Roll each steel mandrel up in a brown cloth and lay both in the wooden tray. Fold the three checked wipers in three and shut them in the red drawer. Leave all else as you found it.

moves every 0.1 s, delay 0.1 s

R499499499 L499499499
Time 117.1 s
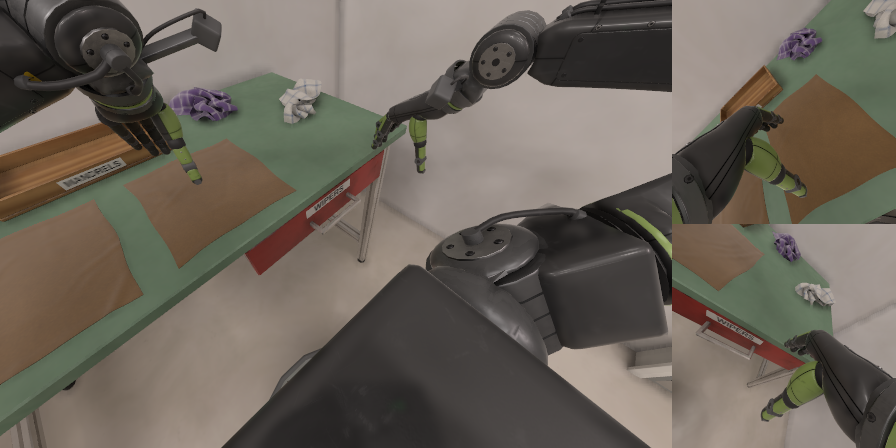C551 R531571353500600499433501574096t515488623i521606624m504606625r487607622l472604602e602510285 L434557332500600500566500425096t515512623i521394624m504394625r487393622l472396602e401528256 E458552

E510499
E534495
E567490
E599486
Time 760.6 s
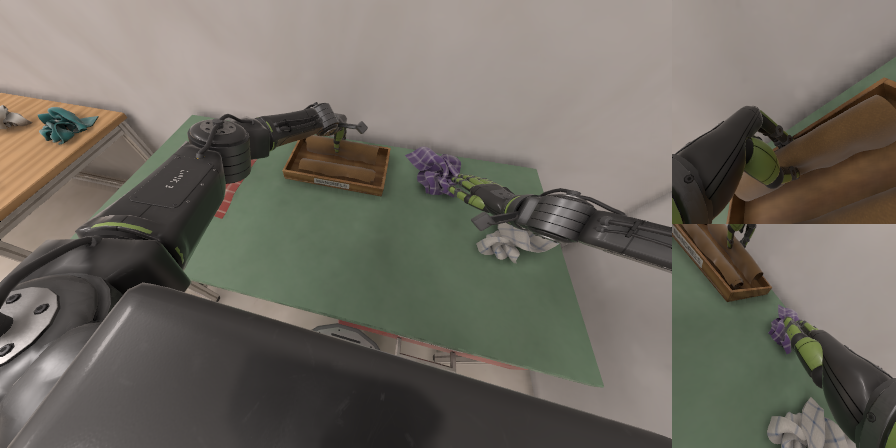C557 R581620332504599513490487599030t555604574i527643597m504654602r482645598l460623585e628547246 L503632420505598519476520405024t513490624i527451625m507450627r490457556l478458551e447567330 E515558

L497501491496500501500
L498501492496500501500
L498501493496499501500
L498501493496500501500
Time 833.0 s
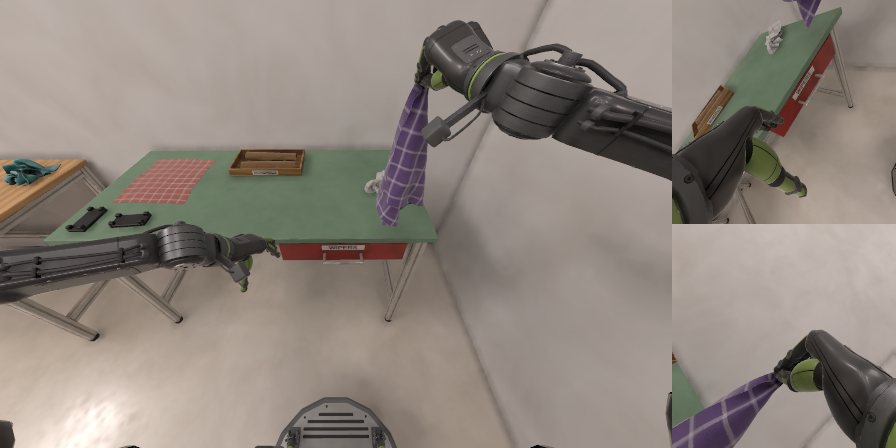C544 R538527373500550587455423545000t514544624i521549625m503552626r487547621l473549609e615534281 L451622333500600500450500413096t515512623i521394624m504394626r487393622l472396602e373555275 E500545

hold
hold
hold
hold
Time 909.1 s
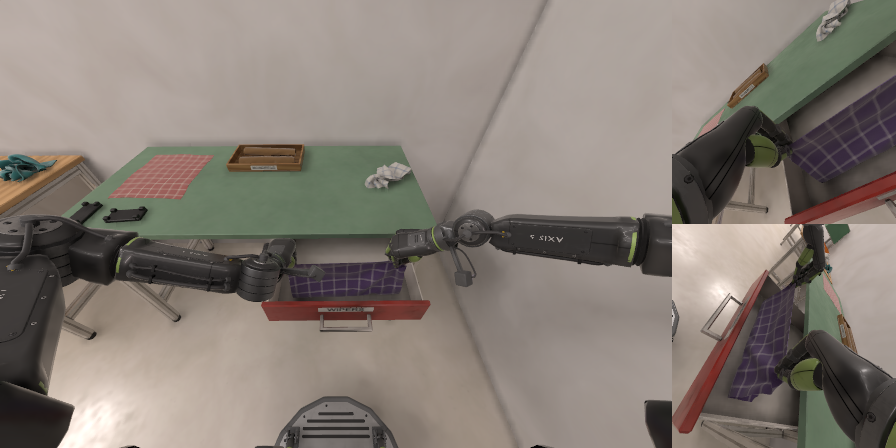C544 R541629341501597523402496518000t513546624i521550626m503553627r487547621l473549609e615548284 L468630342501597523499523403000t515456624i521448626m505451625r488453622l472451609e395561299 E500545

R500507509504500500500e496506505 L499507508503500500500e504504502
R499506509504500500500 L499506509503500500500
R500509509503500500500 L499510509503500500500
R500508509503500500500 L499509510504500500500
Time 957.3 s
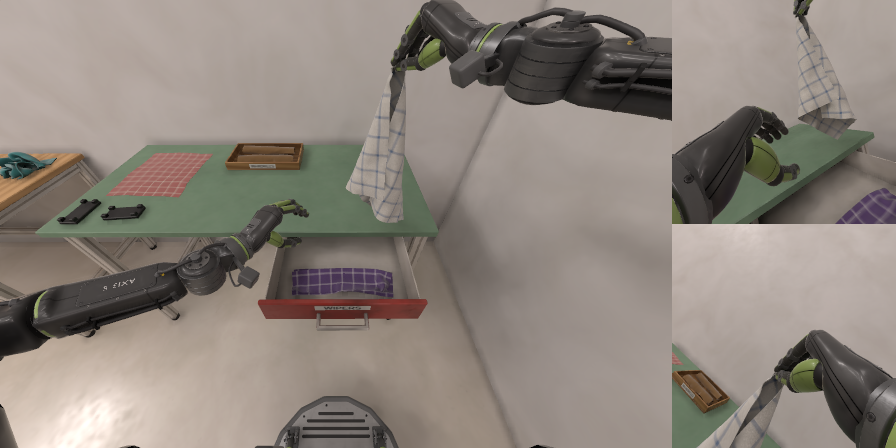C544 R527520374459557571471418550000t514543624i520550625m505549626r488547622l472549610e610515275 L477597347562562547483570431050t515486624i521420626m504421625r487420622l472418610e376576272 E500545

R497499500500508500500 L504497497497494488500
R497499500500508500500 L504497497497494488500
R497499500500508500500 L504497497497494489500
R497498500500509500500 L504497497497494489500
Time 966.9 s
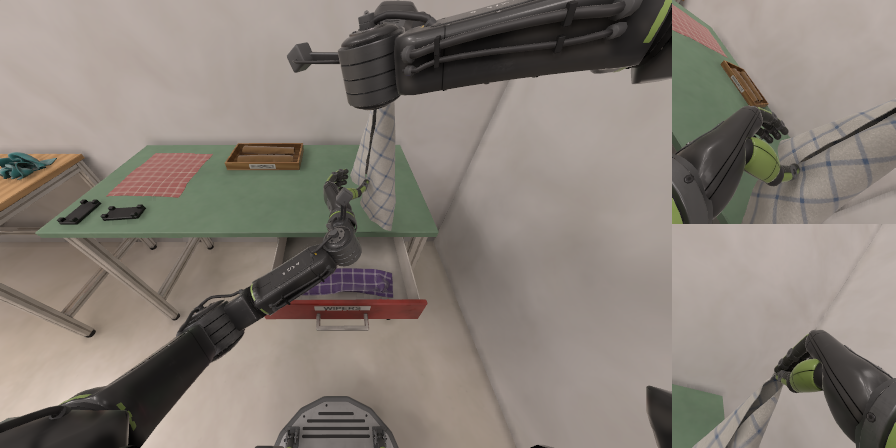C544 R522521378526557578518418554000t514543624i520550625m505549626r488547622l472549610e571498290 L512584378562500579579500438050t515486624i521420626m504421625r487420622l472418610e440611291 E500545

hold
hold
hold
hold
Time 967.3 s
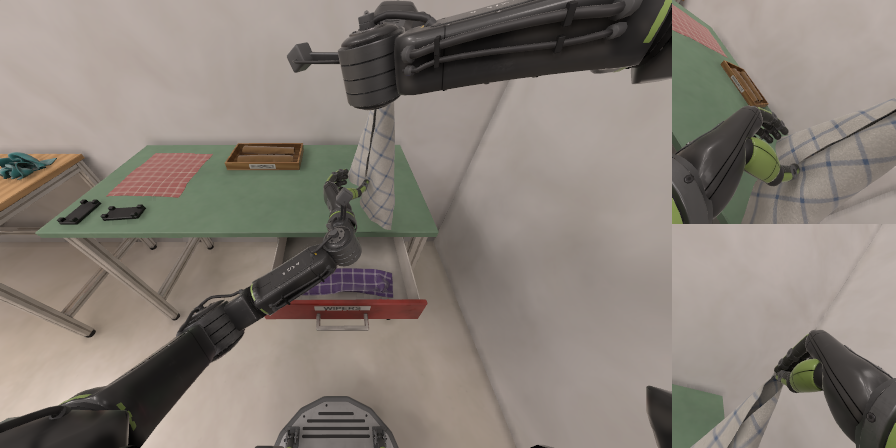C544 R522521378526557578518418555000t514543624i520550625m505549626r488547622l472549610e571498290 L512584378562500579579500438050t515486624i521420626m504421625r487420622l472418610e440611291 E500545

hold
hold
hold
hold
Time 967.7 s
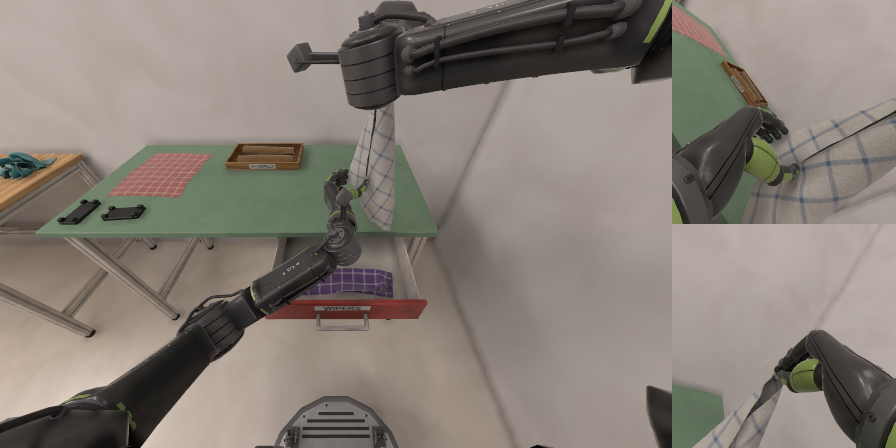C544 R522521378526557578518418555000t514543624i520550625m505549626r488547622l472549610e571498290 L512584378562500579579500438050t515486624i521420626m504421625r487420622l472418610e440611291 E500545

hold
hold
hold
hold
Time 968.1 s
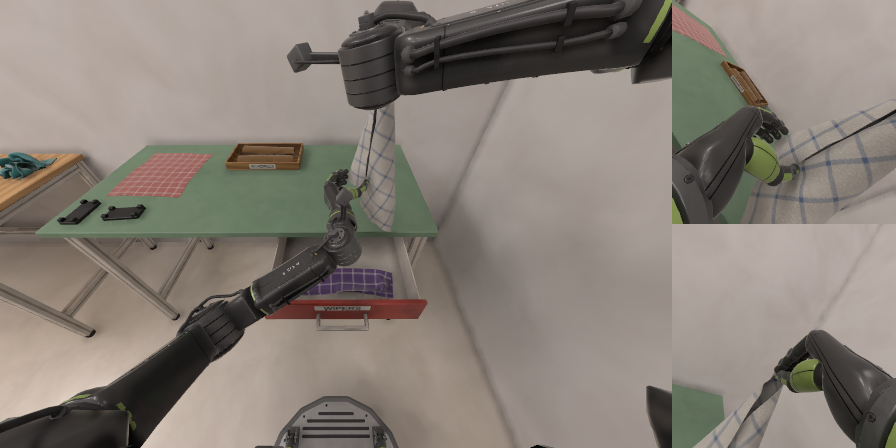C544 R522521378526557578518418555000t514543624i520550625m505549626r488547622l472549610e571498290 L512584378562500579579500438050t515486624i521420626m504421625r487420622l472418610e440611291 E500545

hold
hold
hold
hold
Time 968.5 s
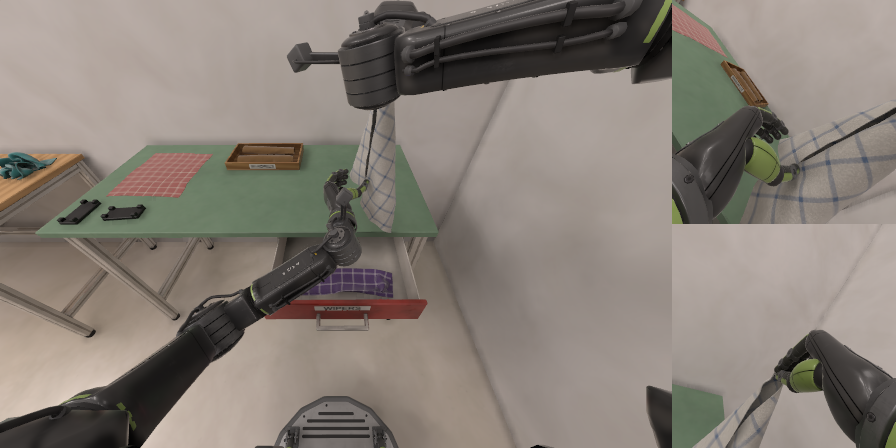C544 R522521378526557578518418554000t514543624i520550625m505549626r488547622l472549610e571498290 L512584378562500579579500438050t515486624i521420626m504421625r487420622l472418610e440611291 E500545

hold
hold
hold
hold
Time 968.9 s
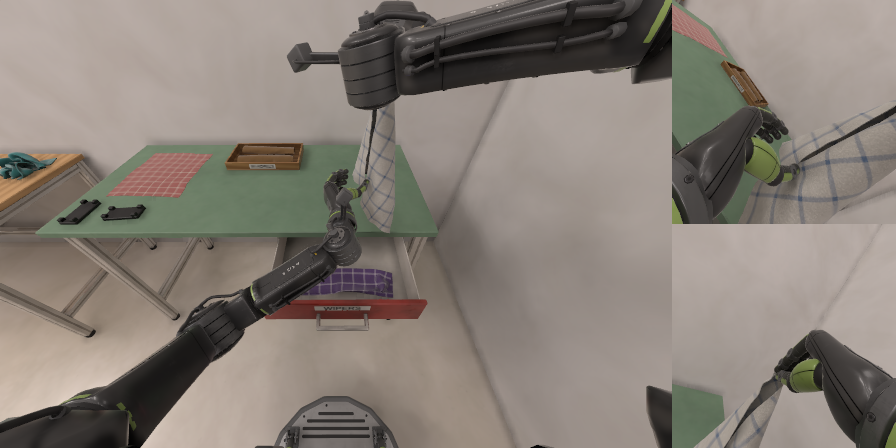C544 R522521378526557578518418554000t514543624i520550625m505549626r488547622l472549610e571498290 L512584378562500579579500438050t515486624i521420626m504421625r487420622l472418610e440611291 E500545

hold
L501499495
L502498492e499500500
L503498489e499501500
L503498488
L503499488
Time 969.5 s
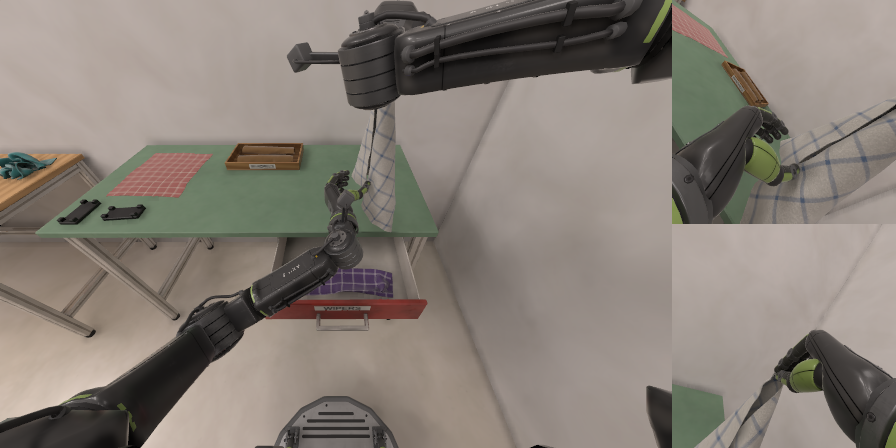C544 R522521378526557578518418555000t514543624i520550625m505549626r488547622l472549610e571498290 L512583376562500579579500438050t515486624i521420626m504421625r487420622l472418610e440611291 E500545

L503497488
L503498489
L502499491
L501499494
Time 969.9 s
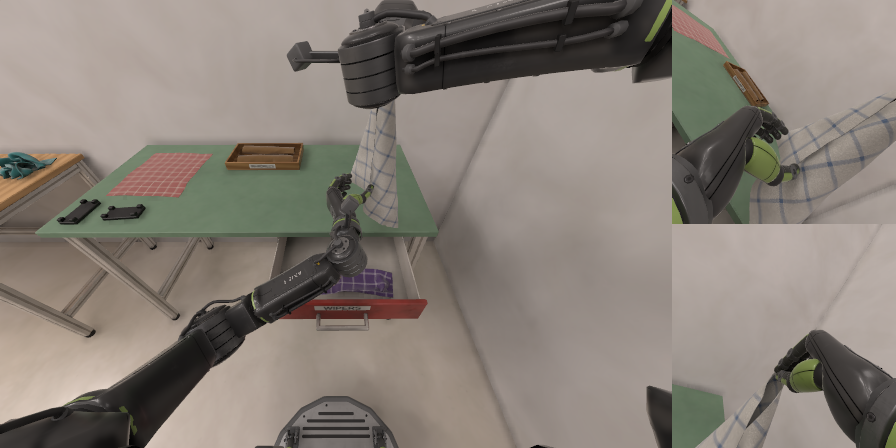C544 R522521378526557578518418554000t514543624i520550625m505549626r488547622l472549610e571498290 L514583371562500579579500438050t515486624i521420626m504421625r487420622l472418610e440613289 E500545

hold
hold
hold
hold
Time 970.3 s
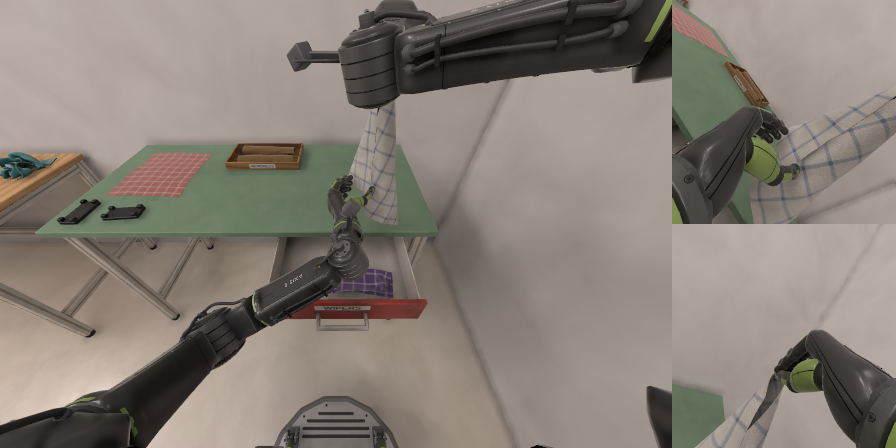C544 R522521378526557578518418554000t514543624i520550625m505549626r488547622l472549610e571498290 L514583370562500579579500438050t515486624i521420626m504421625r487420622l472418610e441613289 E500545

hold
hold
hold
hold
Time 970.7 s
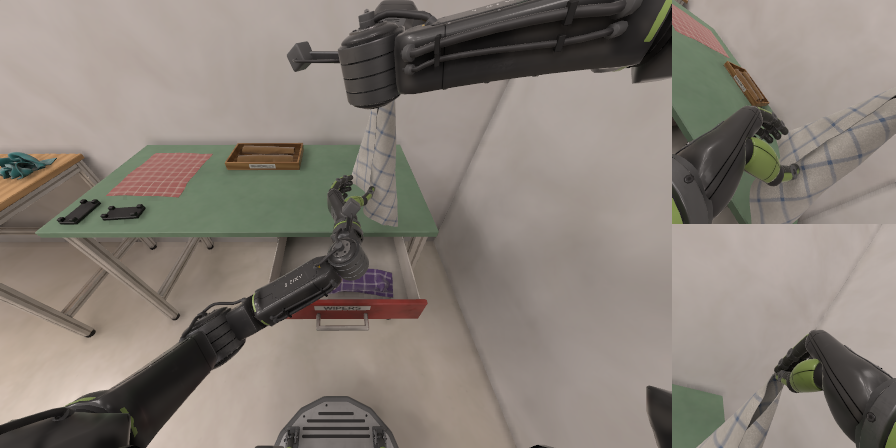C544 R522521378526557578518418555000t514543624i520550625m505549626r488547622l472549610e571498290 L514583370562500579579500438050t515486624i521420626m504421625r487420622l472418610e441613289 E500545

hold
hold
hold
hold
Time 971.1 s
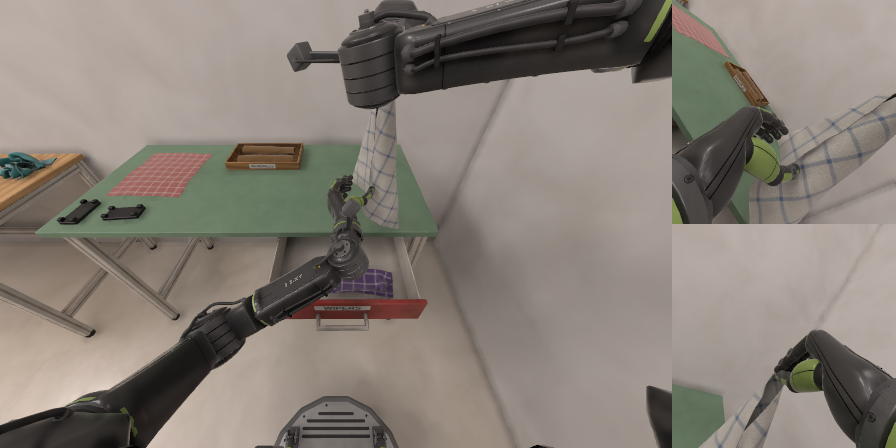C544 R522521378526557578518418555000t514543624i520550625m505549626r488547622l472549610e571498290 L514583370562500579579500438050t515486624i521420626m504421625r487420622l472418610e441613289 E500545

hold
hold
hold
hold
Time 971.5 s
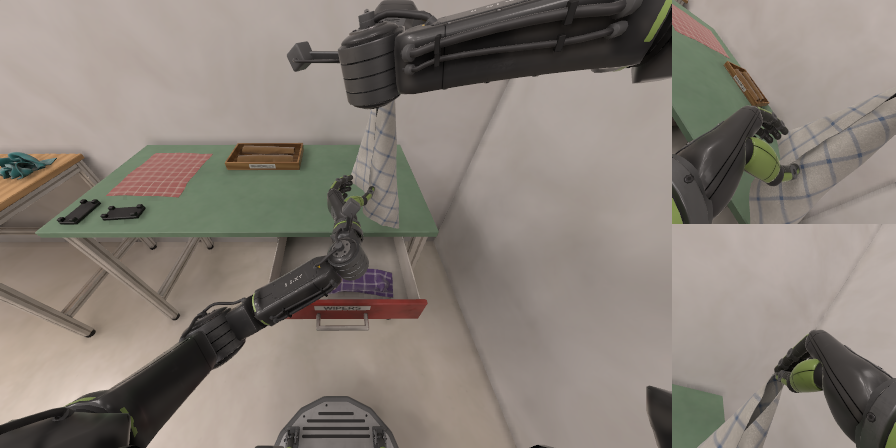C544 R522521378526557578518418554000t514543624i520550625m505549626r488547622l472549610e571498290 L514583370562500579579500438050t515486624i521420626m504421625r487420622l472418610e441613289 E500545

hold
hold
hold
hold
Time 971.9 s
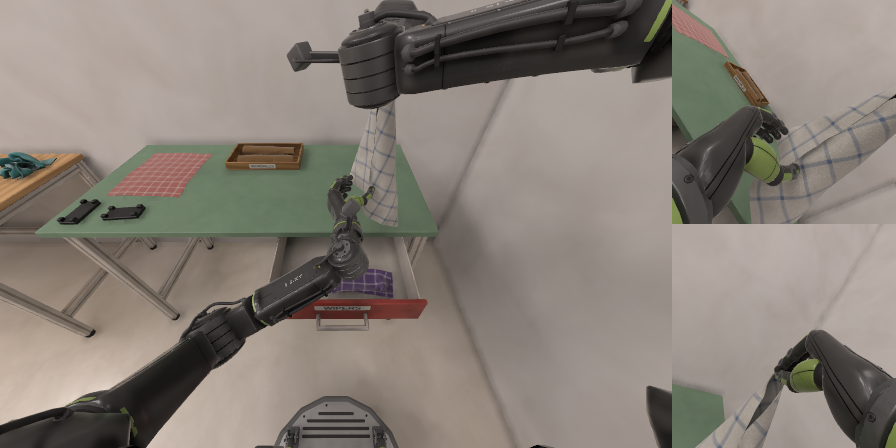C544 R522521378526557578518418554000t514543624i520550625m505549626r488547622l472549610e571498290 L514583370562500579579500438050t515486624i521420626m504421625r487420622l472418610e441613289 E500545

hold
hold
hold
hold
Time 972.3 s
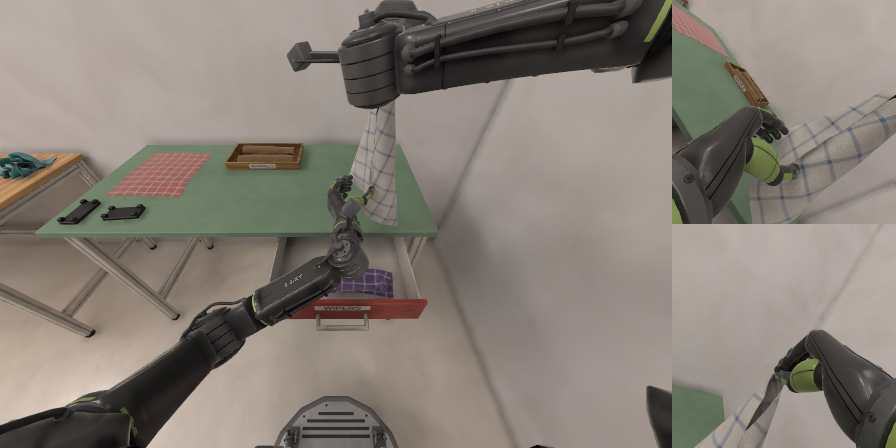C544 R522521378526557578518418554000t514543624i520550625m505549626r488547622l472549610e571498290 L514583370562500579579500438050t515486624i521420626m504421625r487420622l472418610e441613289 E500545

hold
hold
hold
hold
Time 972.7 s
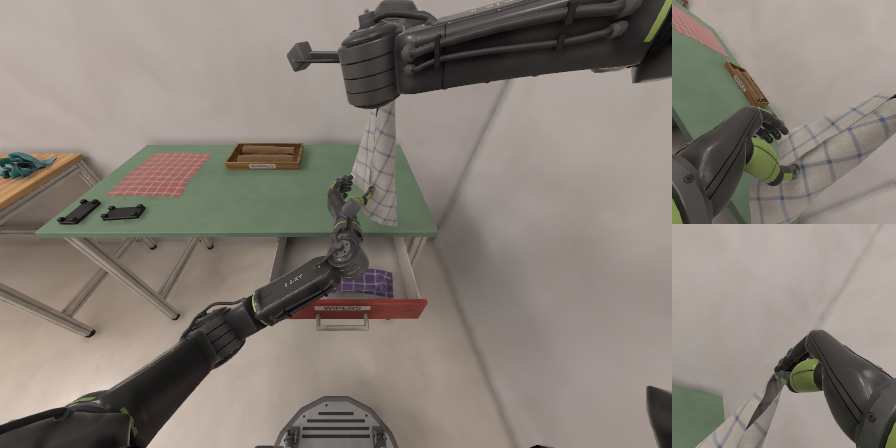C544 R522521378526557578518418555000t514543624i520550625m505549626r488547622l472549610e571498290 L514583370562500579579500438050t515486624i521420626m504421625r487420622l472418610e441613289 E500545

hold
hold
hold
hold
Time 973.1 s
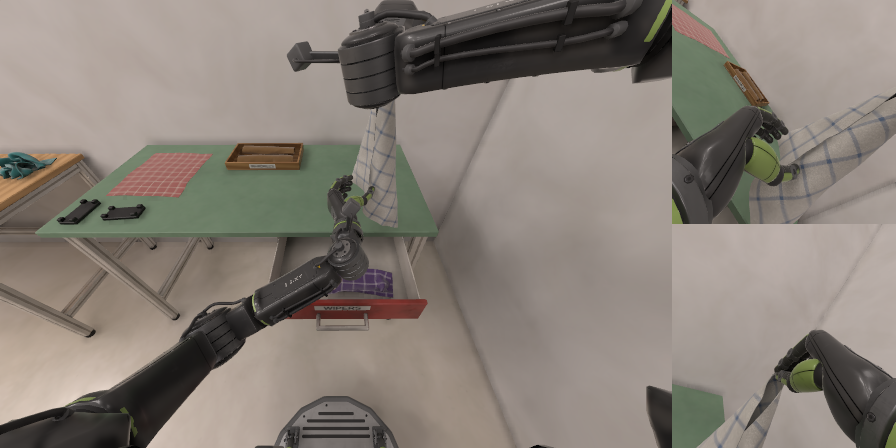C544 R522521378526557578518418555000t514543624i520550625m505549626r488547622l472549610e571498290 L514583370562500579579500438050t515486624i521420626m504421625r487420622l472418610e441613289 E500545

hold
hold
hold
hold
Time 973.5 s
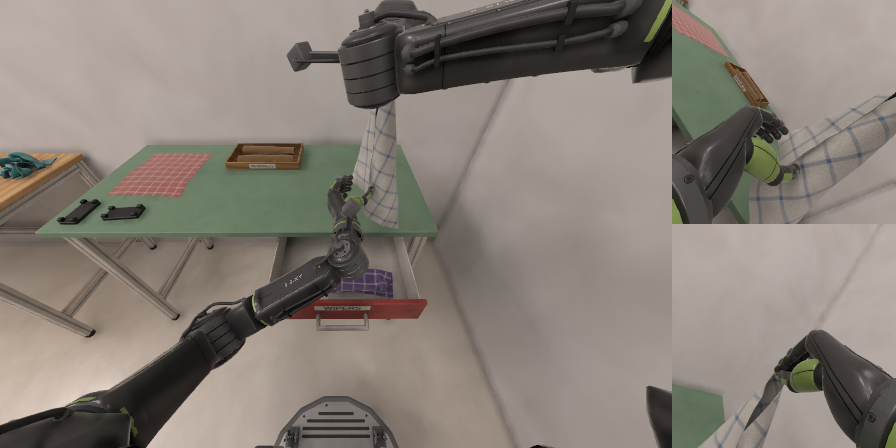C544 R522521378526557578518418555000t514543624i520550625m505549626r488547622l472549610e571498290 L514583370562500579579500438050t515486624i521420626m504421625r487420622l472418610e441613289 E500545

hold
hold
hold
hold
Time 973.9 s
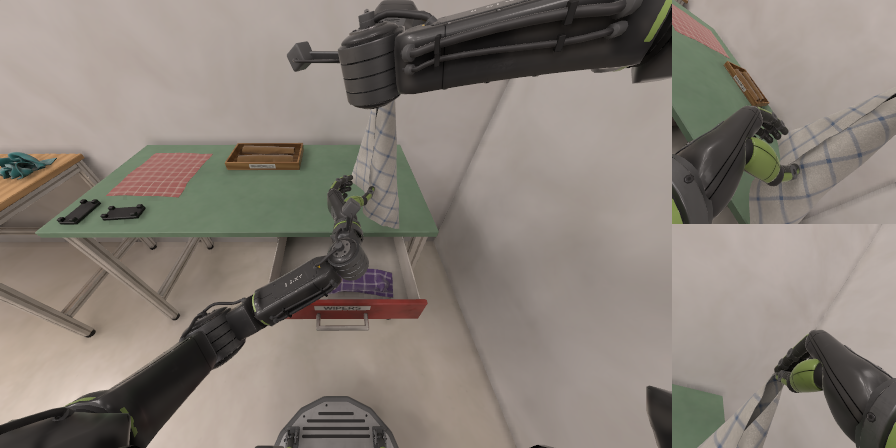C544 R522521378526557578518418555000t514543624i520550625m505549626r488547622l472549610e571498290 L514583370562500579579500438050t515486624i521420626m504421625r487420622l472418610e441613289 E500545

hold
hold
hold
hold
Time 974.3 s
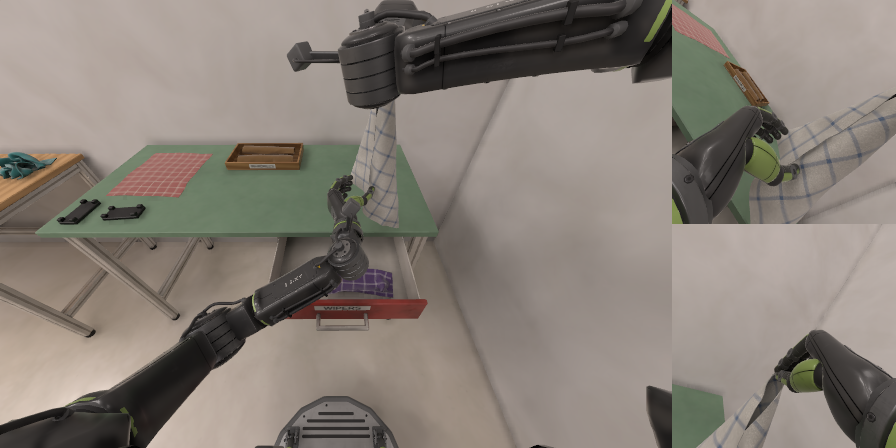C544 R522521378526557578518418554000t514543624i520550625m505549626r488547622l472549610e571498290 L514583370562500579579500438050t515486624i521420626m504421625r487420622l472418610e441613289 E500545

hold
hold
L496499496
L491499492500499500500
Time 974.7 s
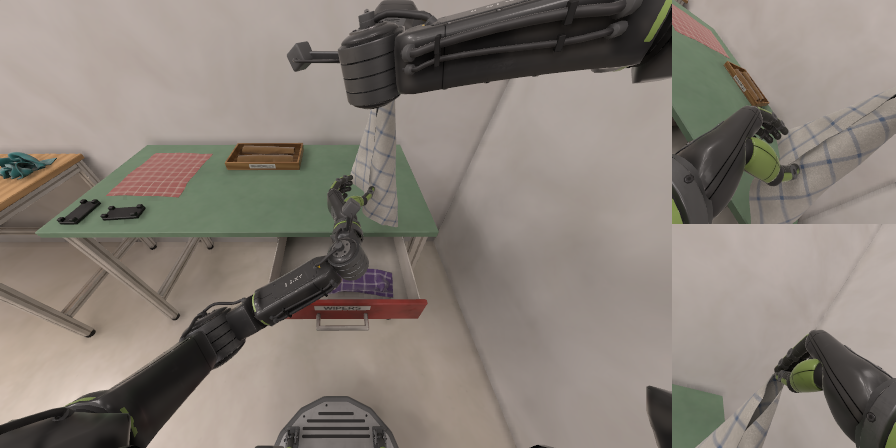C544 R522521378526557578518418555000t514543624i520550625m505549626r488547622l472549610e571498290 L514583370562500579579500438050t515486624i521420626m504421625r487420622l472418610e441613289 E500545

L488499490500498500500
L488500491500497500500e493502496
L488501492500497500500e493502497
L488501493500497499500e493503496
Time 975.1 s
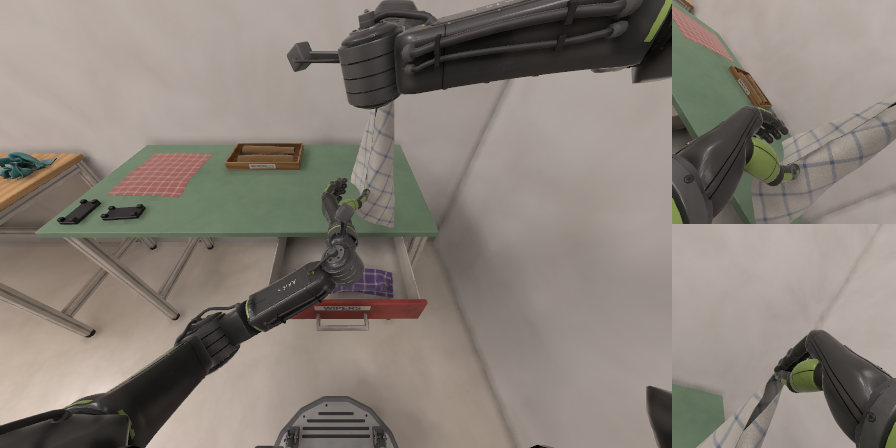C544 R522521378526557578518418554000t514543624i520550625m505549626r488547622l472549610e571498290 L510583367560500580580500440050t515486624i521420626m504421625r487420622l472418610e438615287 E500545

L488502495500496500500
L488504498500495500500
L488508499500495500500
L488512500500494500500
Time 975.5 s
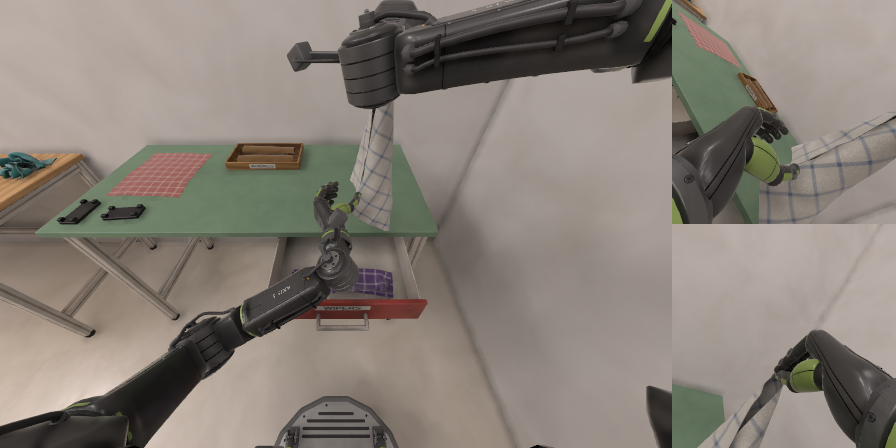C544 R522521378526557578518418555000t514543624i520550625m505549626r488547622l472549610e571498290 L504585365555500584584500445050t515486624i521420626m504421625r487420622l472418610e436616285 E500545

L489513501501493500500
L491513502501493500500
L494510503500494500500
L496508504500496500500
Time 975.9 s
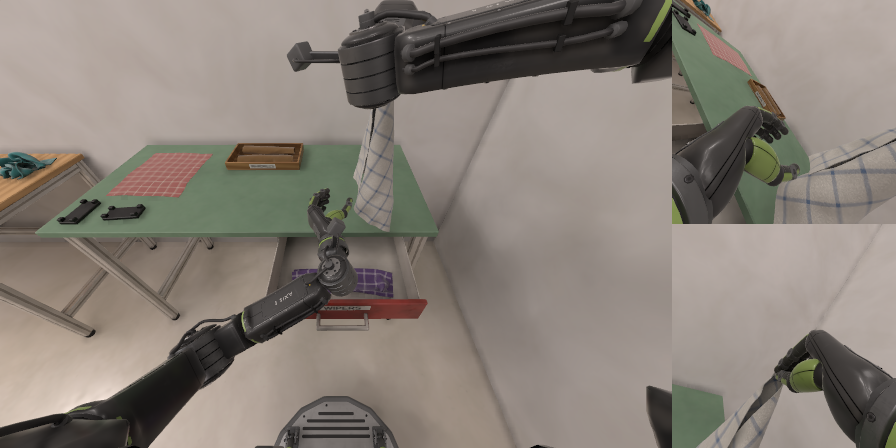C544 R522521378526557578518418555000t514543624i520550625m505549626r488547622l472549610e571498290 L500590366548500588588500452050t515486624i521420626m504421625r487420622l472418610e436618282 E500545

L497506507500497500500e503497504
L498505511500497500500e505495506
L499503513500497500500e507495507
L500502514500497500500
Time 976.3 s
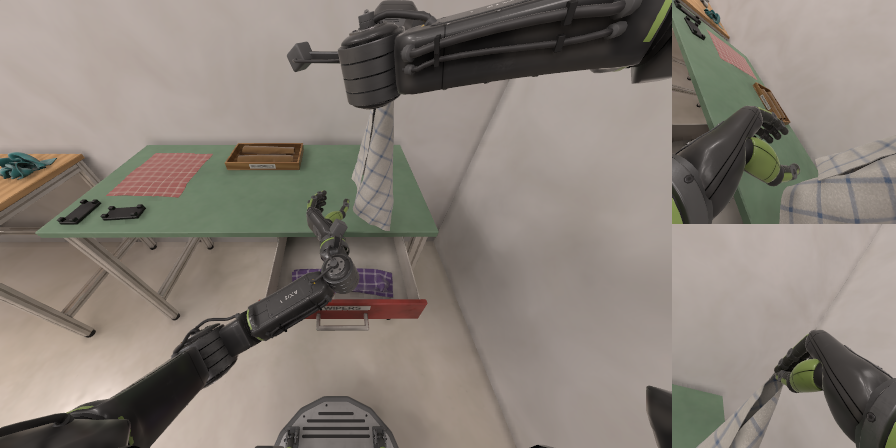C544 R522521378526557578518418554000t514543624i520550625m505549626r488547622l472549610e571498290 L498594369542500591591501458050t515486624i521420626m504421625r487420622l472418610e438617283 E500545

L500502513
L500500512500498500500
L500499507
hold
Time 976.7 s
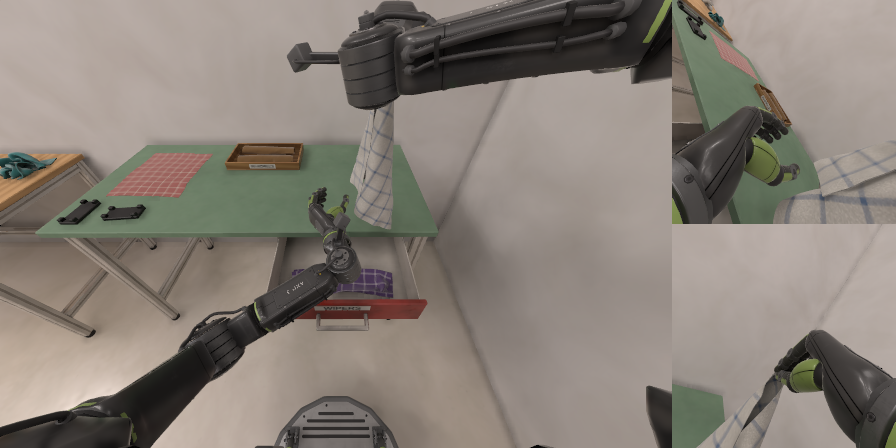C544 R522521378526557578518418555000t514543624i520550625m505549626r488547622l472549610e571498290 L498596376538500592592500462050t515486624i521420626m504421625r487420622l472418610e441616285 E500545

hold
hold
hold
hold
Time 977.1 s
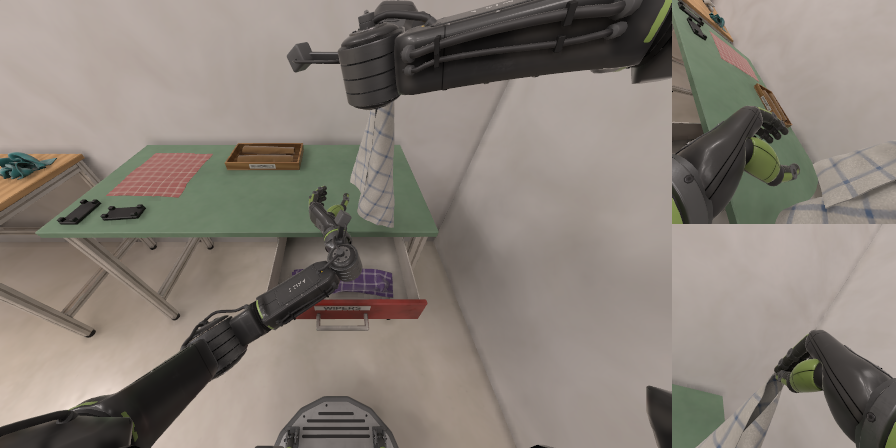C544 R522521378526557578518418554000t514543624i520550625m505549626r488547622l472549610e571498290 L498596377538500593593500462050t515486624i521420626m504421625r487420622l472418610e441616285 E500545

hold
hold
hold
hold
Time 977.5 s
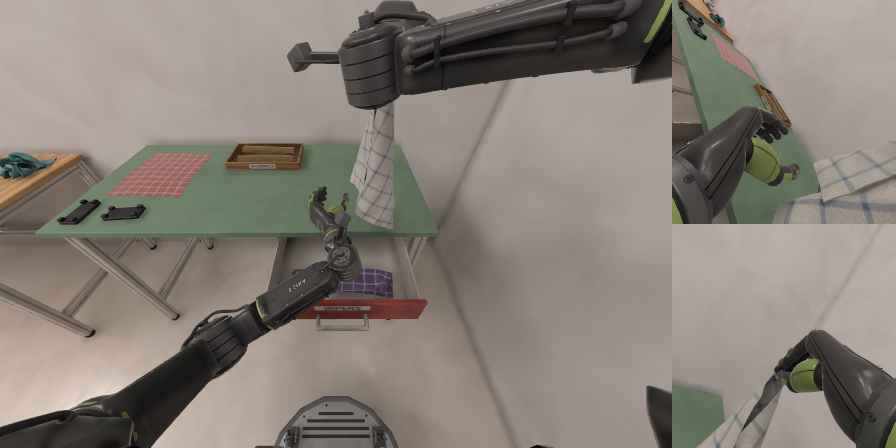C544 R522521378526557578518418554000t514543624i520550625m505549626r488547622l472549610e571498290 L498596377538500593593500462050t515486624i521420626m504421625r487420622l472418610e441616285 E500545

hold
hold
hold
hold
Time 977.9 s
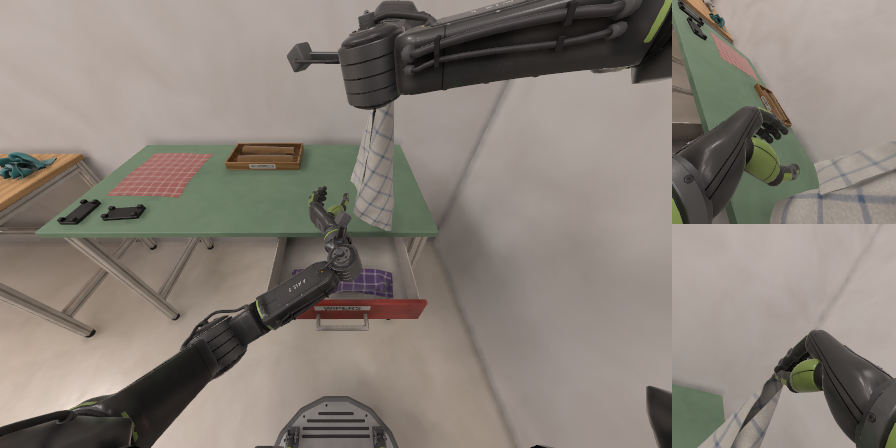C544 R522521378526557578518418554000t514543624i520550625m505549626r488547622l472549610e571498290 L498596377538500593593500462050t515486624i521420626m504421625r487420622l472418610e441616285 E500545

hold
hold
hold
hold
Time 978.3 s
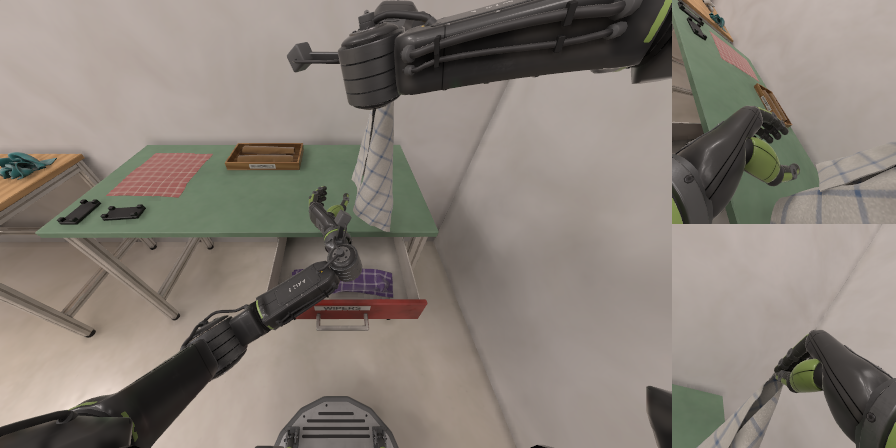C544 R522521378526557578518418555000t514543624i520550625m505549626r488547622l472549610e571498290 L498596377538500593593500462050t515486624i521420626m504421625r487420622l472418610e441616285 E500545

hold
hold
hold
hold
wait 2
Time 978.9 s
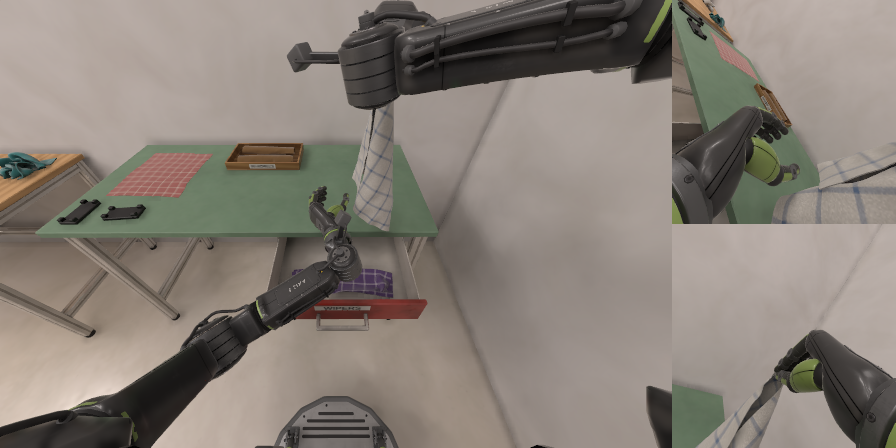C544 R522521378526557578518418555000t514543624i520550625m505549626r488547622l472549610e571498290 L498596377538500593593500462050t515486624i521420626m504421625r487420622l472418610e441616285 E500545

hold
hold
hold
hold
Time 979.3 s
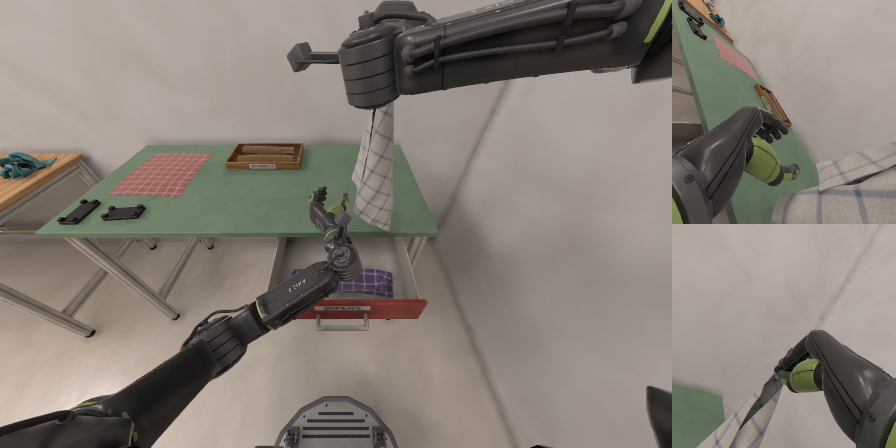C544 R522521378526557578518418555000t514543624i520550625m505549626r488547622l472549610e571498290 L498596377538500593593500462050t515486624i521420626m504421625r487420622l472418610e441616285 E500545

hold
hold
hold
hold
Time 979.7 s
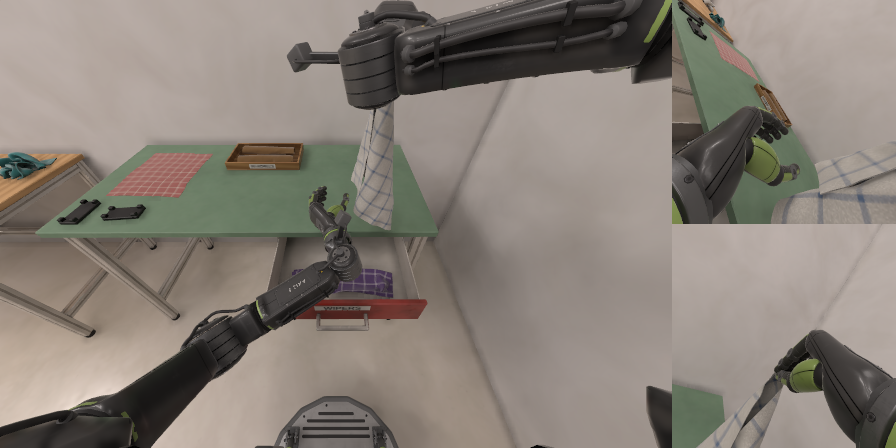C544 R522521378526557578518418555000t514543624i520550625m505549626r488547622l472549610e571498290 L498596377538500593593500462050t515486624i521420626m504421625r487420622l472418610e441616285 E500545

hold
hold
hold
hold
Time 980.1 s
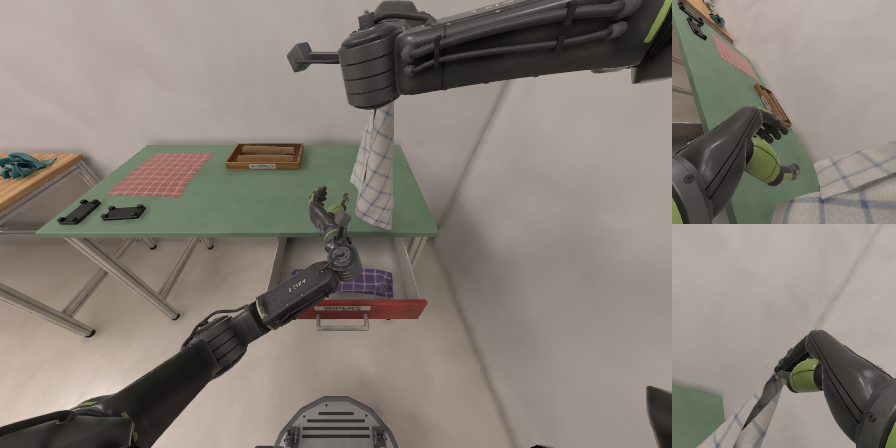C544 R522521378526557578518418555000t514543624i520550625m505549626r488547622l472549610e571498290 L498596377538500593593500462050t515486624i521420626m504421625r487420622l472418610e441616285 E500545

hold
hold
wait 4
L502499499
L505499500
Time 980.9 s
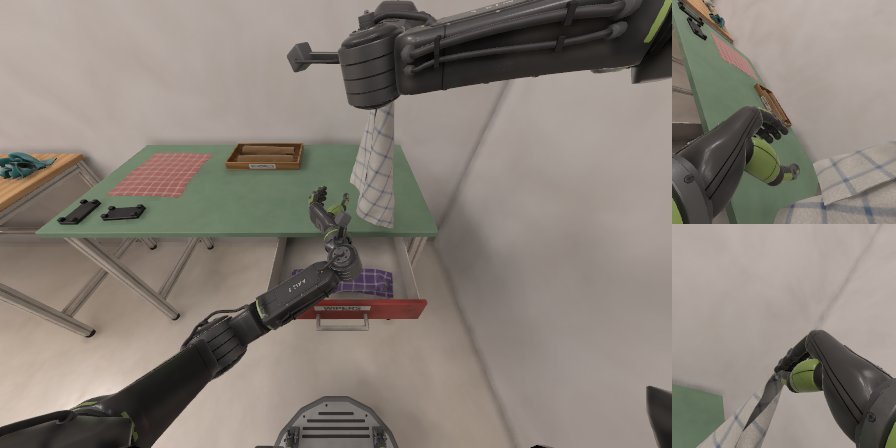C544 R522521378526557578518418554000t514543624i520550625m505549626r488547622l472549610e571498290 L498596377538500593593500462050t515486624i521420626m504421625r487420622l472418610e441616285 E500545

L507499500
L508499500
L508499501
L508498501
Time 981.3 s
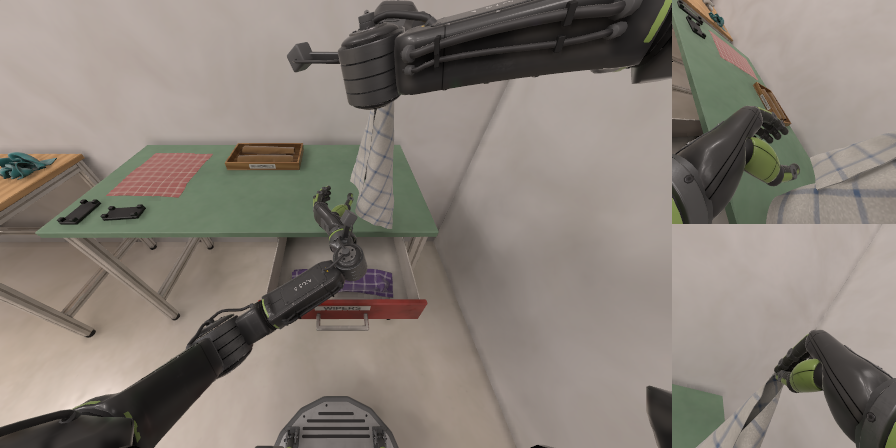C544 R522521378526557578518418555000t514543624i520550625m505549626r488547622l472549610e571498290 L501596377538500593593501462050t515486624i521420626m504421625r487420622l472418610e444615286 E500545

L509498500
L509499500
L509499501
L509499501e507495505
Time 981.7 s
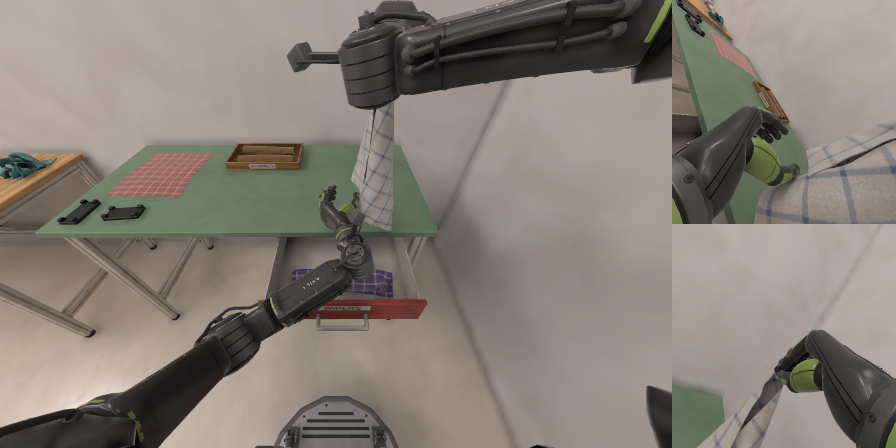C544 R522521378526557578518418554000t514543624i520550625m505549626r488547622l472549610e571498290 L505596378538500593593500462050t515486624i521420626m504421625r487420622l472418610e448615287 E500545

L509499500e506494507
L509499500e505493507
L508498501e505493507
L507498501e504493507
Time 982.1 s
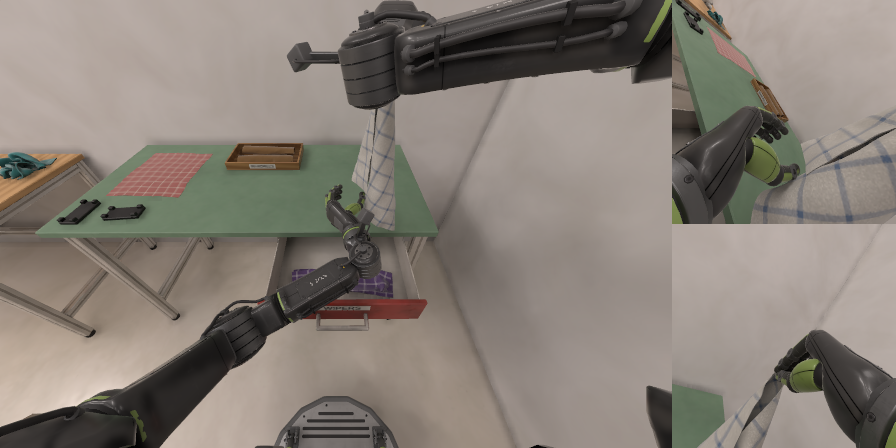C544 R522521378526557578518418555000t514543624i520550625m505549626r488547622l472549610e571498290 L510596379538500593593501462050t515486624i521420626m504421625r487420622l472418610e451612289 E500545

L506499500e503493507
L505499500e502494506
Le502496503
hold
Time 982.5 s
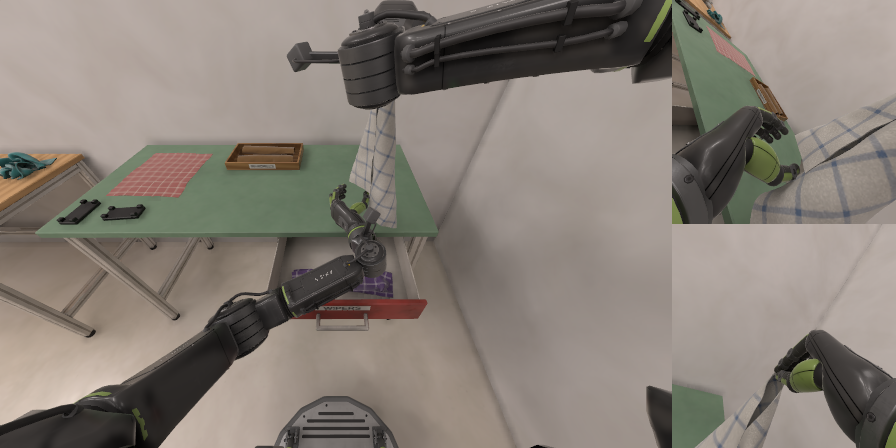C544 R522521378526557578518418555000t514543624i520550625m505549626r488547622l472549610e571498290 L512596379538500593593501462050t515486624i521420626m504421625r487420622l472418610e452609292 E500545

hold
hold
hold
hold
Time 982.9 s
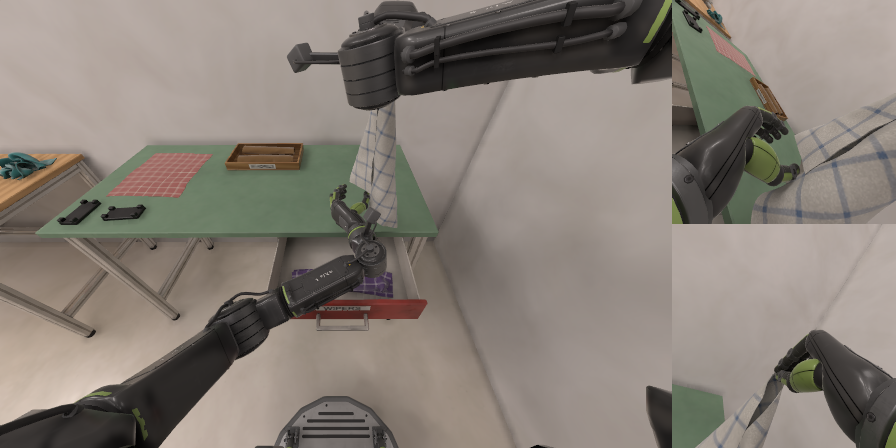C544 R522521378526557578518418554000t514543624i520550625m505549626r488547622l472549610e571498290 L512596379538500593593501462050t515486624i521420626m504421625r487420622l472418610e452609292 E500545

hold
hold
hold
hold
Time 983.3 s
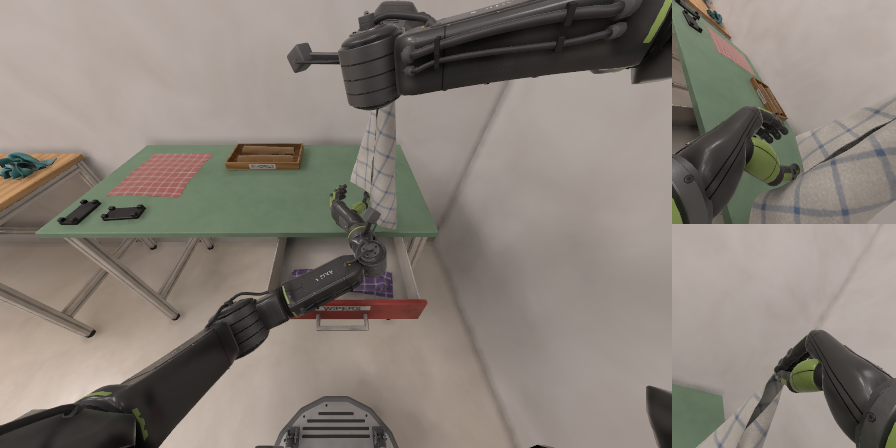C544 R522521378526557578518418555000t514543624i520550625m505549626r488547622l472549610e571498290 L512596379538500593593501462050t515486624i521420626m504421625r487420622l472418610e452609292 E500545

hold
hold
hold
hold
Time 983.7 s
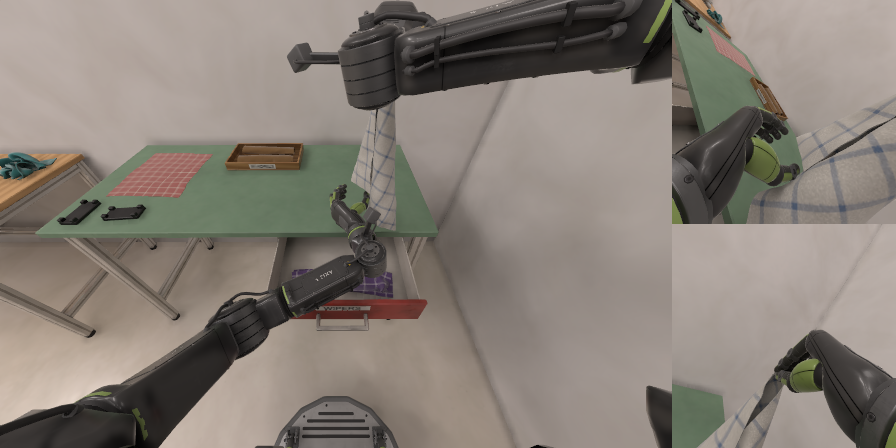C544 R522521378526557578518418555000t514543624i520550625m505549626r488547622l472549610e571498290 L512596379538500593593501462050t515486624i521420626m504421625r487420622l472418610e452609292 E500545

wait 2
R497498499
R494498499
R492499499
R491499498
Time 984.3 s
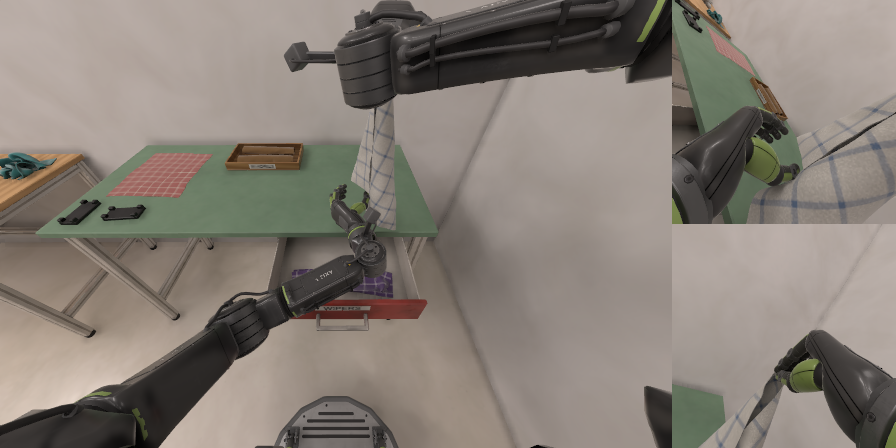C544 R521521378526557578518418555000t514543624i520550625m505549626r488547622l472549610e570498290 L512596379538500593593501462050t515486624i521420626m504421625r487420622l472418610e452609292 E500545

R490499498
R490499499
R490499499
R491498498e490499501
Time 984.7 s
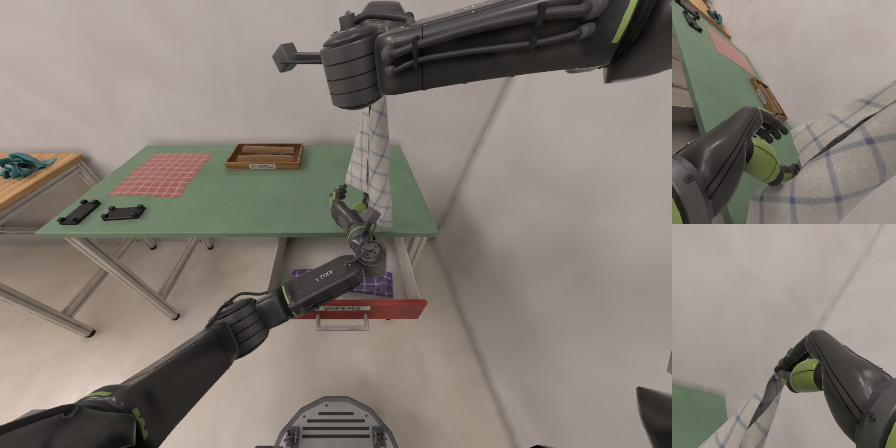C544 R517521378526557578518418555000t514543624i520550625m505549626r488547622l472549610e567499291 L512596379538500593593501462050t515486624i521420626m504421625r487420622l472418610e452609292 E500545

R491498498e491499500
R491498498e492500502
R492499499e493501503
R494499499 L499499499
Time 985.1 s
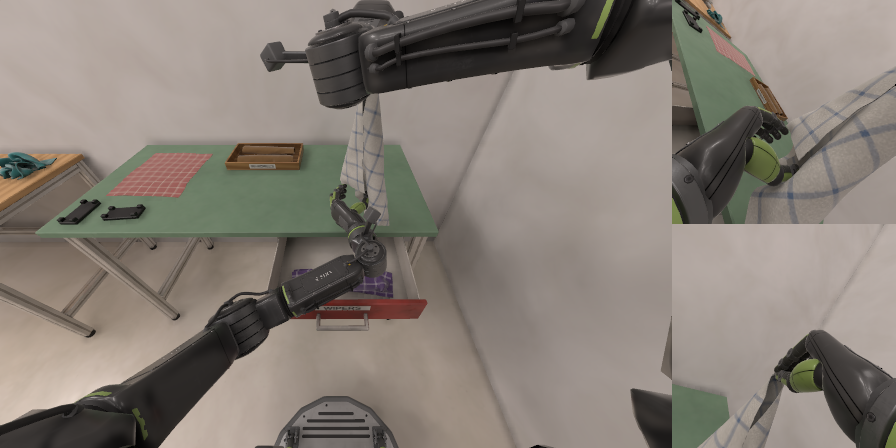C544 R513521378526557578518418555000t514543624i520550625m505549626r488547622l472549610e564498292 L512596379538500593593501462050t515486624i521420626m504421625r487420622l472418610e452609292 E500545

hold
hold
hold
hold
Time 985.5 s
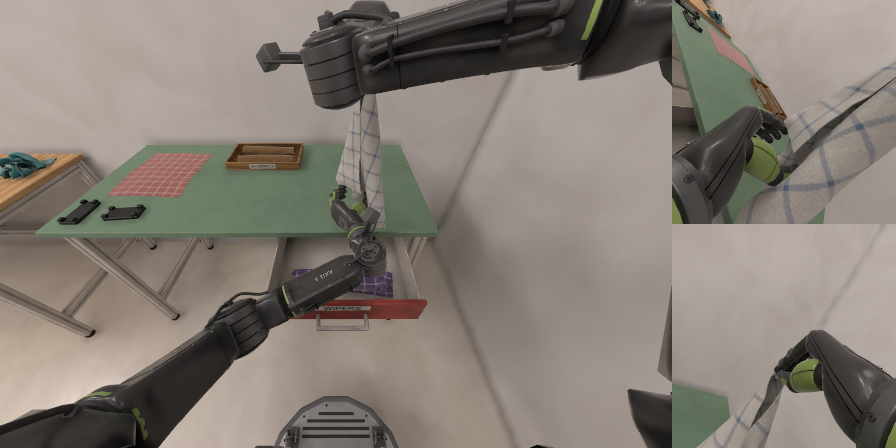C544 R512521378526557578518418555000t514543624i520550625m505549626r488547622l472549610e563498292 L512596379538500593593501462050t515486624i521420626m504421625r487420622l472418610e452609292 E500545

hold
hold
R499499499
hold
